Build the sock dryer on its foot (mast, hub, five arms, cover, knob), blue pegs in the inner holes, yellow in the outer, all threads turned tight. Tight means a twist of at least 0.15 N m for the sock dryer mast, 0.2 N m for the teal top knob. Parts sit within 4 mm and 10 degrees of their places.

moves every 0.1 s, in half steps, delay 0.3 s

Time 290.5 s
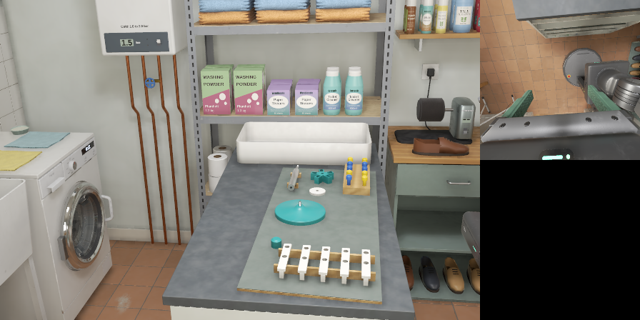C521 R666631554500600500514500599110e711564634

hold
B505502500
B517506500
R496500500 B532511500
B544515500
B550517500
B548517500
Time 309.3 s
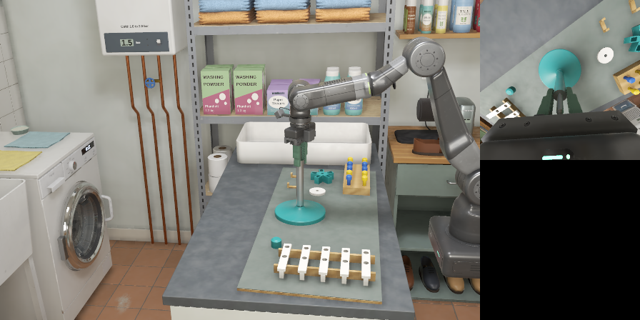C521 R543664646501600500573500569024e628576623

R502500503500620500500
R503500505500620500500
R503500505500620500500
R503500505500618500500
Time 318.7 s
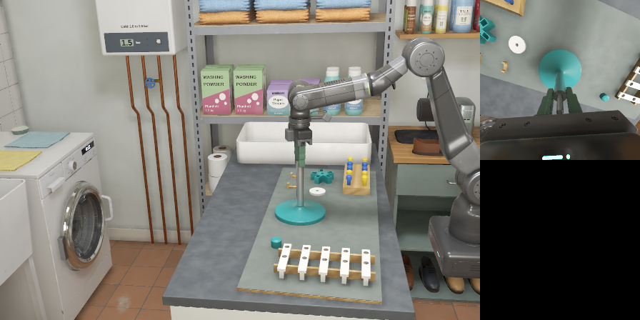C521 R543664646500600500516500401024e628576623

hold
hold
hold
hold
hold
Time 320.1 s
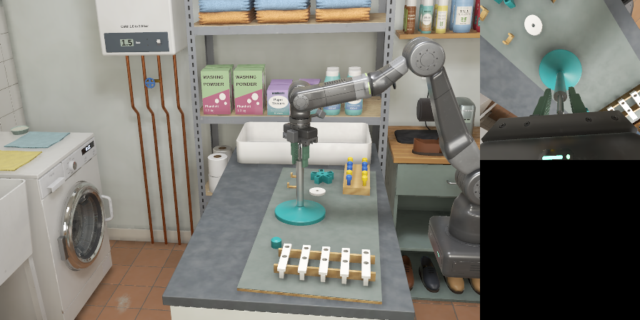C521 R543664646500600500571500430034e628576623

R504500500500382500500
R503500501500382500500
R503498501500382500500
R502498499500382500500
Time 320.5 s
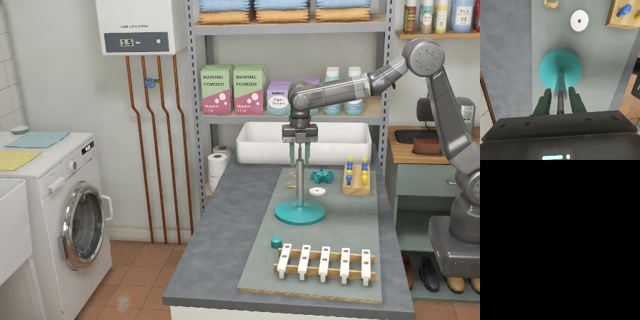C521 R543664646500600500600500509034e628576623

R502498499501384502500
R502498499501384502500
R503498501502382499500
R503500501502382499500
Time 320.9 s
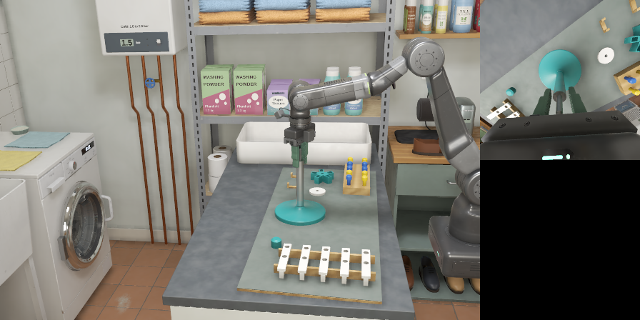C521 R543664647500600500557500582034e628576623

R502500499500382500500
R502498499500382500500
R503498501500384500500
R503498501500384500500
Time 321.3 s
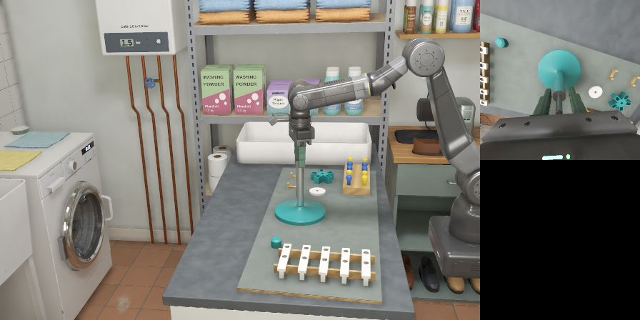C521 R543665647500600500474500597034e628576623

R502498499500382500500
R502498499501382502500
R502500499501382502500
R503498501500384500500
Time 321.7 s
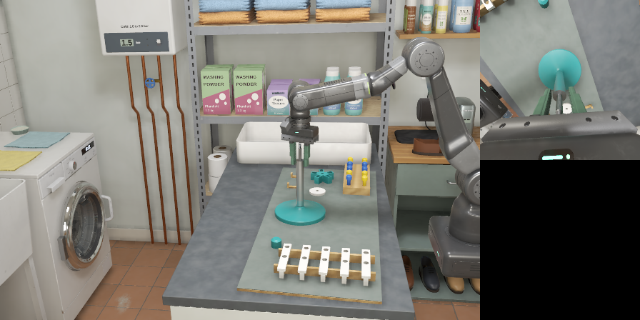C521 R543664647500600500409500543034e628576623

R503498501500384500500
R503498501500384500500
R502498499500394500500
R502500499500412500500
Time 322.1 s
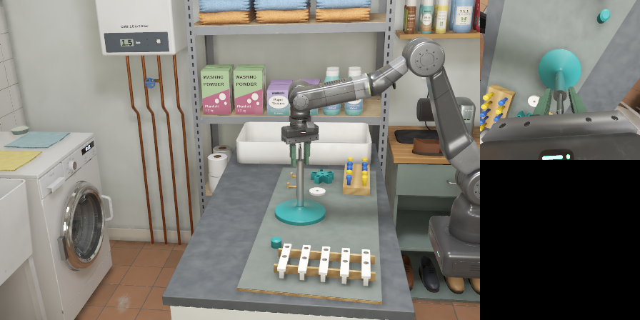C521 R543664646500600500409500458034e628576623

R502500499500448500500
hold
R503498501501496502500
hold
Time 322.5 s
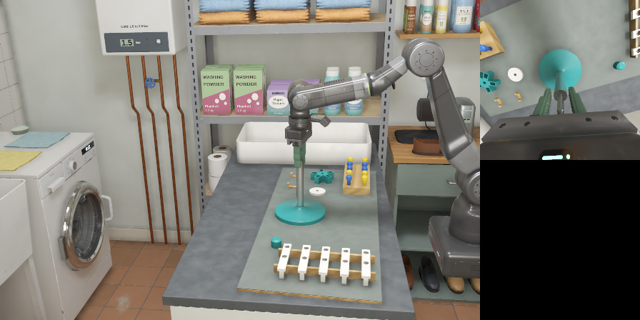C521 R543665647500600500464500407034e627576623

R502498499500500500500
hold
hold
R503498501500500500466
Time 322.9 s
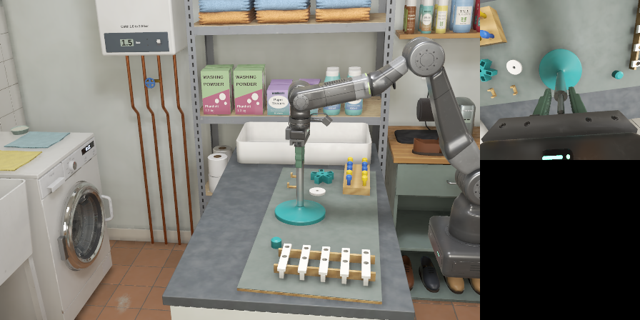C521 R543665647500600500473500404034e628576623

hold
hold
hold
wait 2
R503498501500506500500
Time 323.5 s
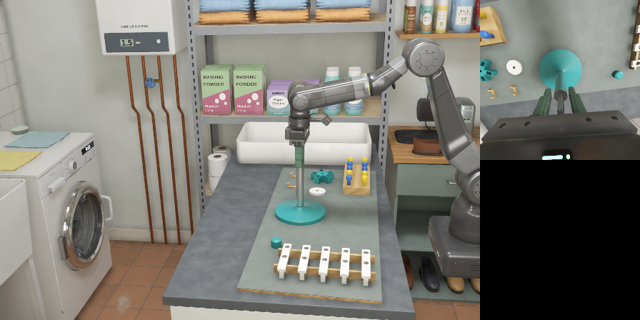C521 R543664647500600500472500404034e628576623

R503500501500538500500
R503500501500572500500
R503500501500596500500
R503500501500610500500
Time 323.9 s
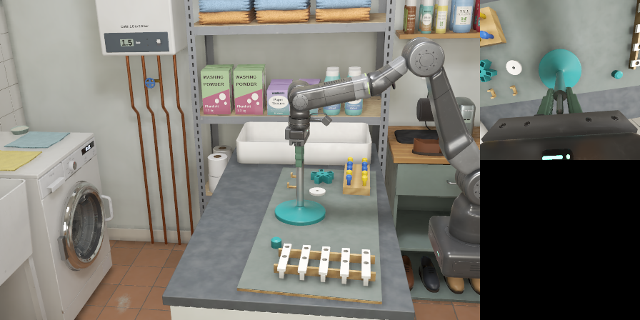C521 R543664646500600500471500404024e628576623

R503500501500616500500
R503500501500618500500
R503500501500618500500
R502500499500618500500
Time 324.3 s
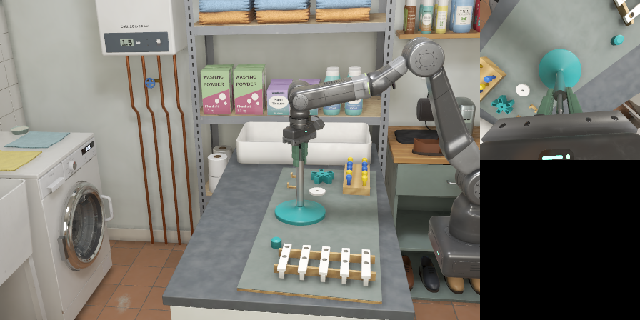C521 R543664646500600500418500442024e628576623

R502500499500618500500
R502500499500616500500
R502500499500616500500
R502500499500618500500
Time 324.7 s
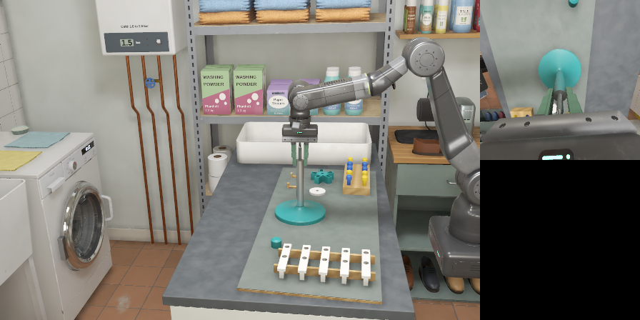C521 R543665646500600500403500526024e628576623

R500500500500618500500
R500500500500618500500
R500500500500618500500
R500500500500618500500
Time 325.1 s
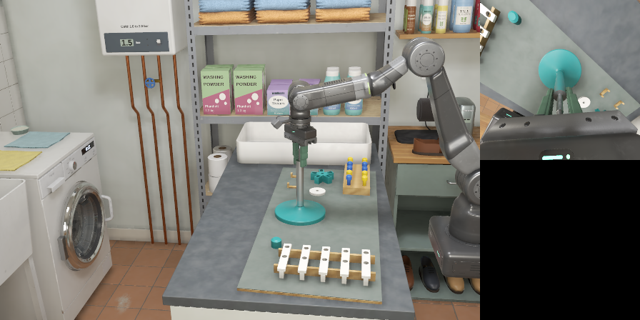C521 R543665646500600500457500590024e628576623

R500500500501618502500
R501500502501616502500
R501500502500616500500
R501500502500618500500
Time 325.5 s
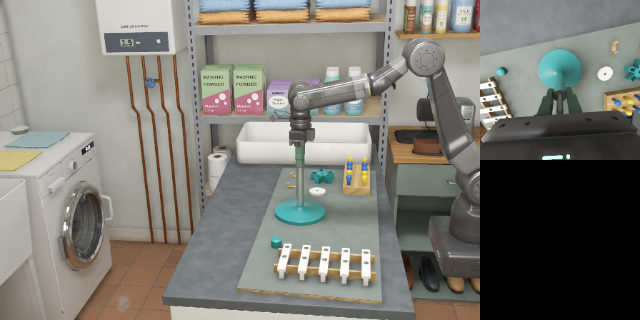C521 R543665646500600500542500591024e628576623

R501500502500618500500
R501500502500618500500
R501500502500618500500
R501500502500618500500
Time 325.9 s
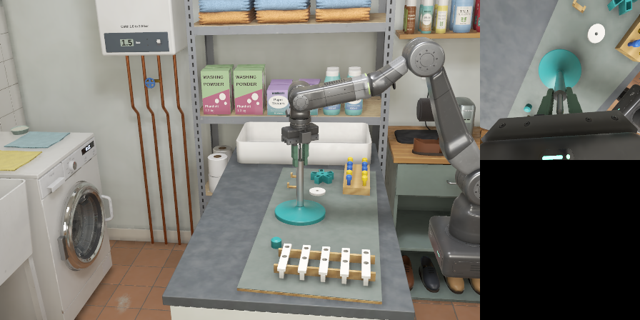C521 R543665646500600500596500527024e628576623

R501500502500616500500
R503500501500614500500
R503500501500606500500
R503500501500590500500
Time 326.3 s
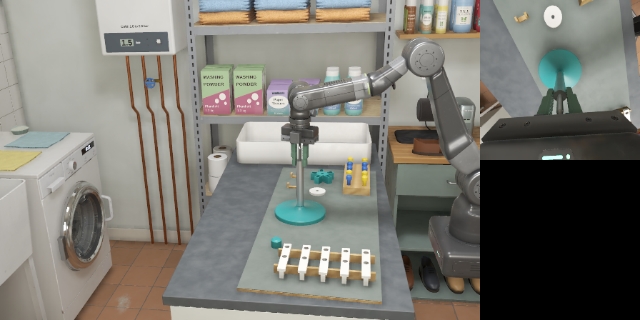C521 R543665646500600500582500443024e627576623

R503500501500554500500
hold
hold
hold
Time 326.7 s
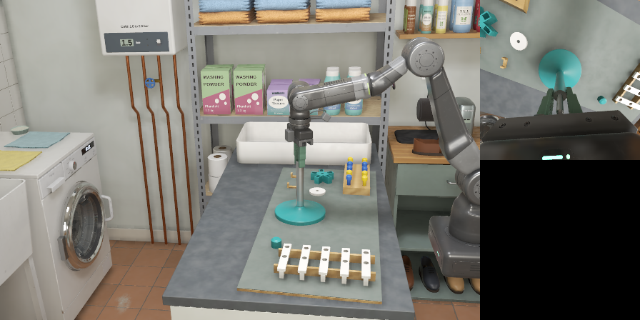C521 R543665646500600500520500402024e627576623

R503500501500500500510
hold
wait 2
R503498501
hold
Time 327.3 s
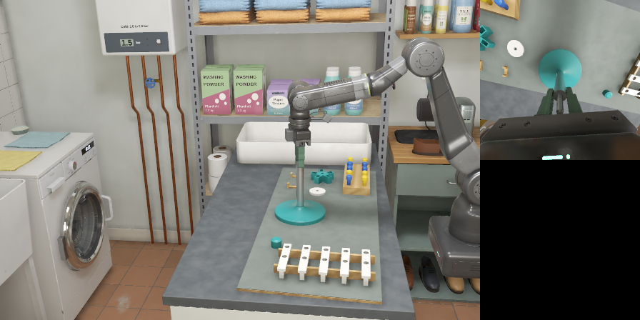C521 R543665646500600500512500401024e627576623

R502498499500480500500
R502498499500446500500
R502498499501414502500
R503498501501394502500
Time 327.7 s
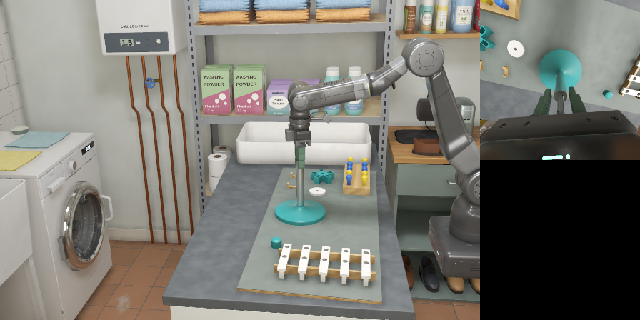C521 R543665646500600500512500401034e627576623

R503498501500386500500
R502500499500384500500
R502500499500384500500
R502498499500382500500
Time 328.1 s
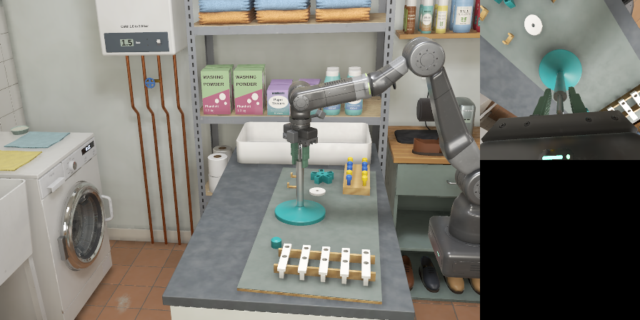C521 R543665646500600500571500430034e628576623

R503498501500382500500
R503498501500382500500
R502498499500382500500
R502498499500384500500
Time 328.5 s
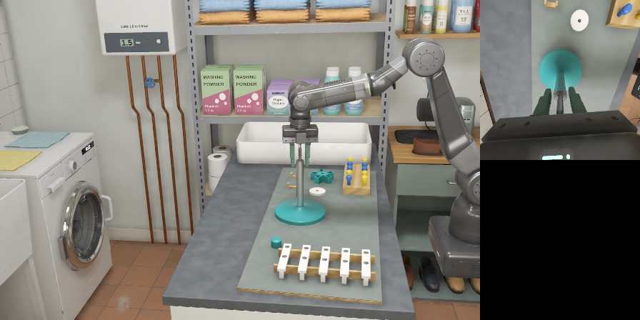C521 R543665646500600500600500509034e628576623

R502500499500384500500
R503500501500382500500
R503498501501382502500
R503498501501382502500
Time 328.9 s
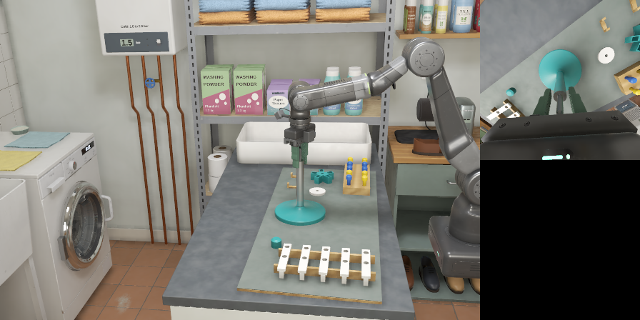C521 R543665646500600500557500582034e628576623

R502498499502382499500
R502500499502384499500
R502500499500384500500
R503498501500382500500
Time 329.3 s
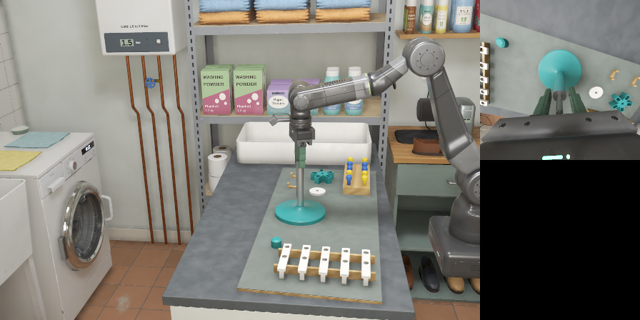C521 R543665646500600500474500597034e628576623

R503498501500382500500
R502498499500382500500
R502498499500384500500
R502498499501384502500
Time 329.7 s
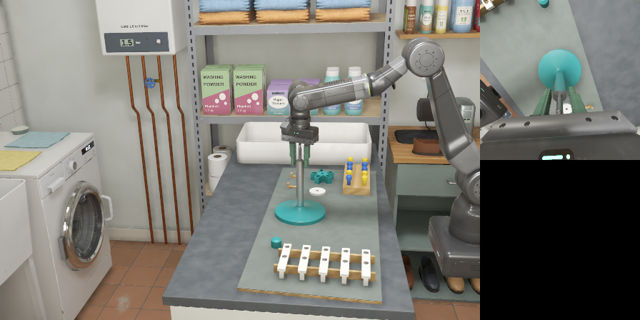C521 R543665646500600500409500542034e627576623

R503498501501382502500
R503498501500382500500
R503500501500390500500
R502500499500400500500
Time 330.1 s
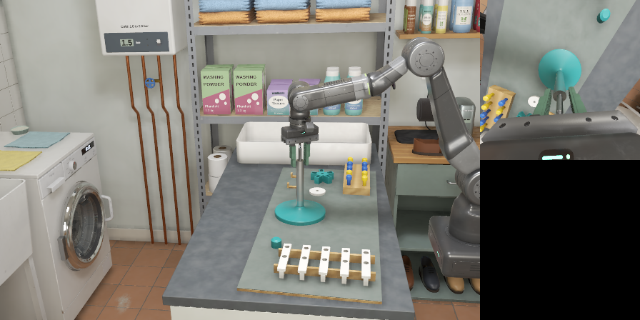C521 R543665646500600500409500458034e628576623

R502498499500428500500
R502498499500466500500
hold
hold
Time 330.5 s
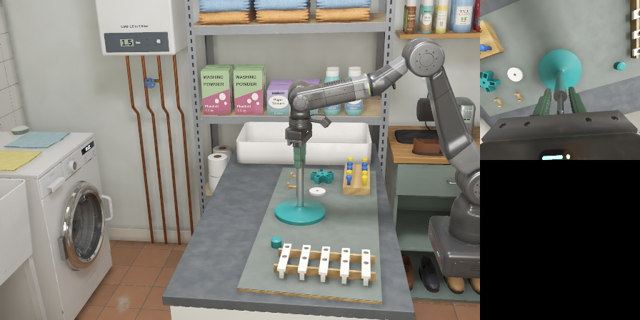C521 R543665646500600500464500407034e628576623

R503498501500500500466
hold
hold
hold
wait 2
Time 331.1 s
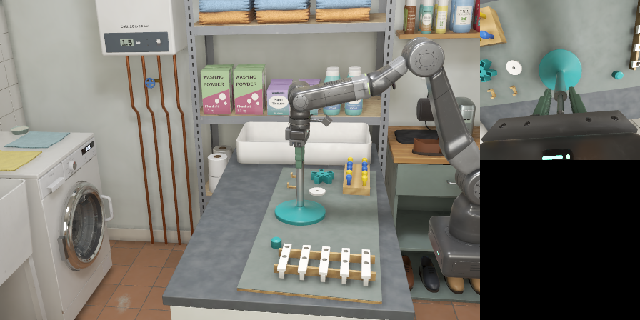C521 R543665646500600500472500404034e628576623

R503498501500506500500
R503498501500538500500
R503498501500572500500
R503500501500596500500
R503500501500610500500
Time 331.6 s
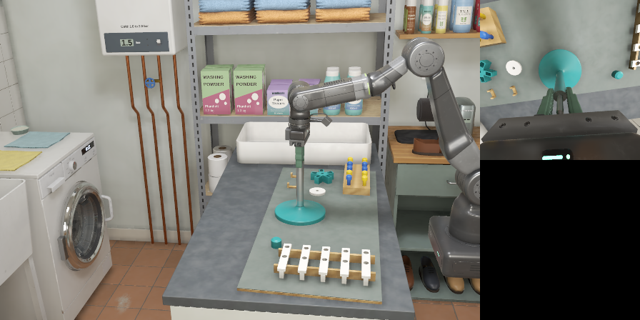C521 R543665646500600500471500404024e628576623

R502500499500616500500
R502500499500618500500
R503500501500618500500
R503500501500618500500
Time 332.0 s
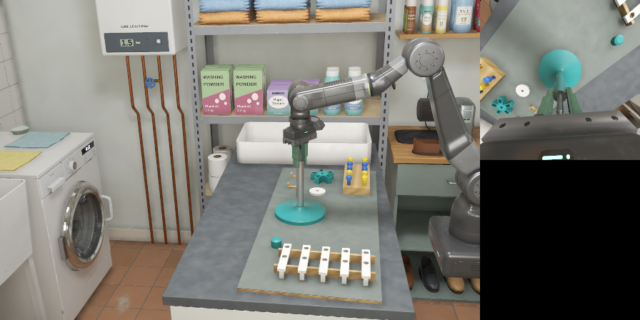C521 R543665646500600500418500442024e628576623

R502500499500618500500
R502500499500616500500
R502500499500616500500
R502500499500618500500
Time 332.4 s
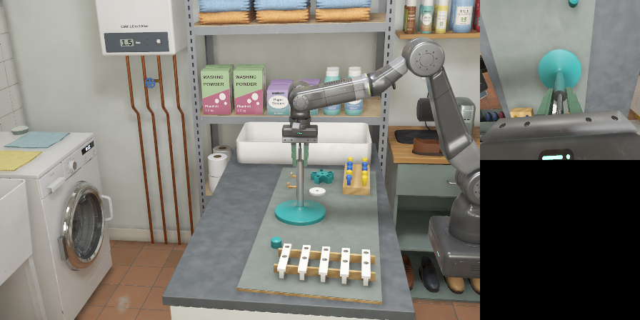C521 R543665646500600500403500526024e628576623

R502500499500618500500
R502500499500618500500
R500500500500618500500
R500500500500618500500
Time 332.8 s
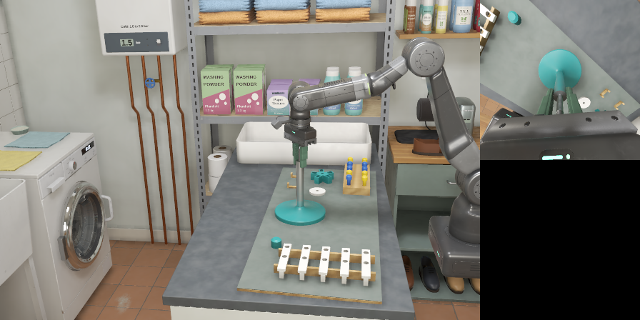C521 R543665646500600500457500590024e627576623

R500500500500618500500
R500500500500616500500
R502500499500616500500
R502500499500618500500
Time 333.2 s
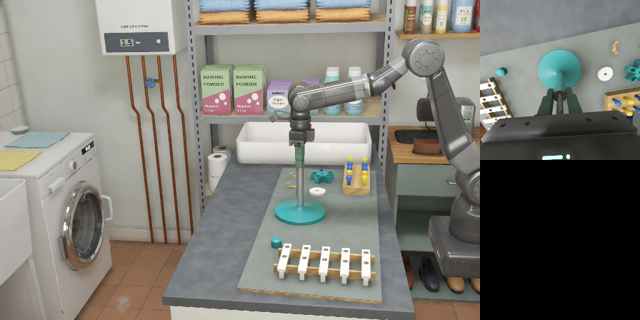C521 R543665646500600500542500591024e627576623

R500500500500618500500
R501500502500618500500
R503500501501618502500
R502500499500618500500
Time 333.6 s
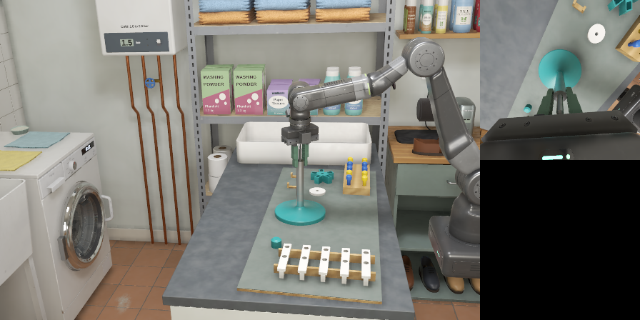C521 R543665646500600500596500527024e627576623

R500500500500616500500
R502500499501614502500
R503500501500606500500
R503500501500590500500
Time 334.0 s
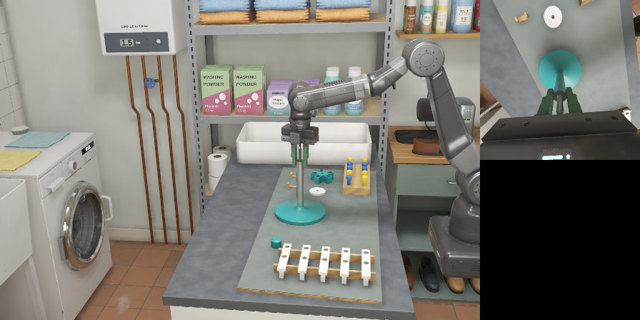C521 R543665646500600500582500443024e627576623

R502500499501554502500
hold
hold
hold
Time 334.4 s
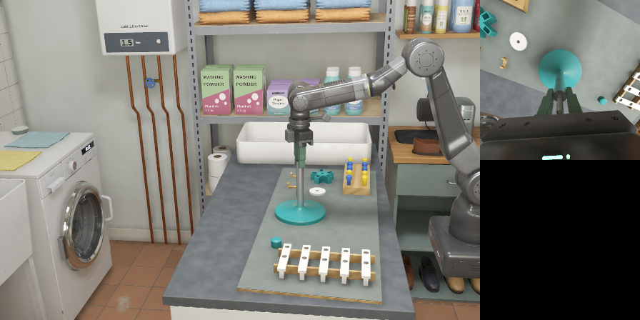C521 R543665646500600500527500404024e627576623

R503500501500500500510
hold
hold
hold
R502498499501480502500
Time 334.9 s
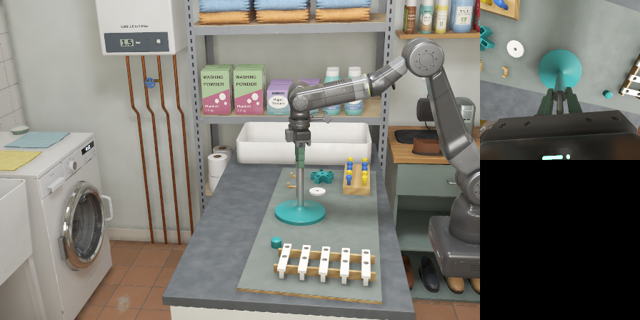C521 R543665646500600500511500401024e627576623

R502496499501448502500
R502498499500420500500
R501498502500402500500
R501498502500392500500
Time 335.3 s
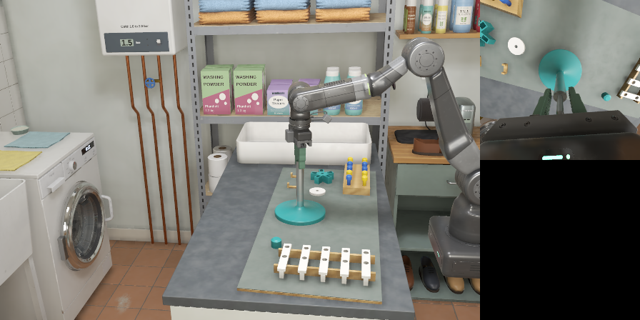C521 R543665646500600500522500402034e627576623

R502498499500390500500
R502498499500390500500
R502500499500390500500
R503500501500390500500
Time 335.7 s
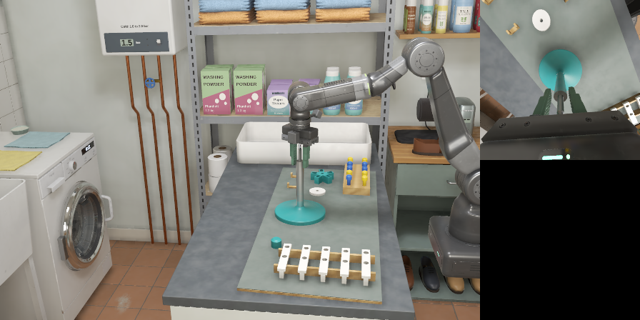C521 R543665646500600500582500442034e628576623

R503498501500390500500
R502498499500390500500
R502498499500390500500
R502500499500390500500
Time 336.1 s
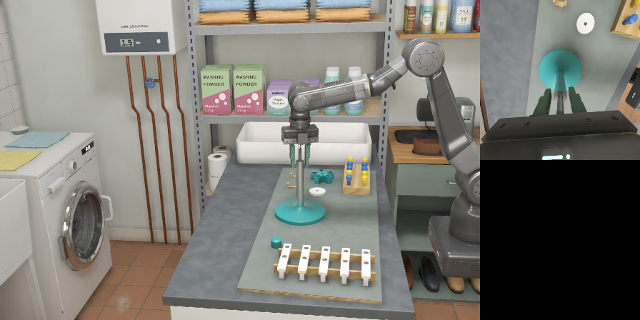C521 R543665646500600500598500520034e627576623

R503498501501390502500
R503498501501388502500
R503498501500388500500
R502500499502390499500
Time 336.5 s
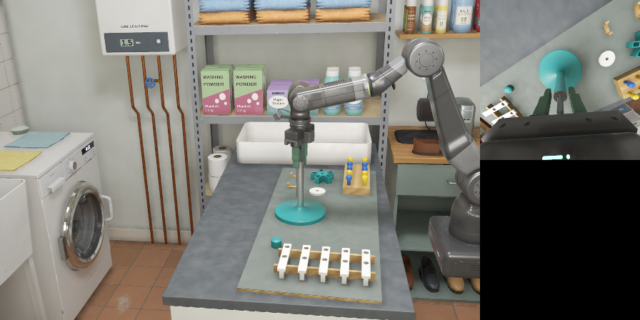C521 R543665646500600500552500585034e627576623

R502500499500390500500
R502498499500390500500
R503498501500390500500
R502498499501390502500
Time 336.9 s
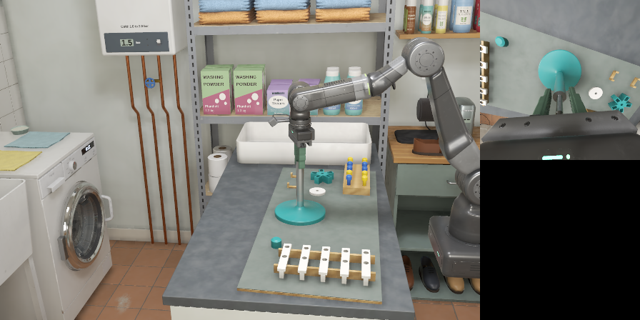C521 R543665646500600500483500599034e627576623

R502498499501390502500
R503498501500390500500
R503498501500390500500
R503500501500396500500
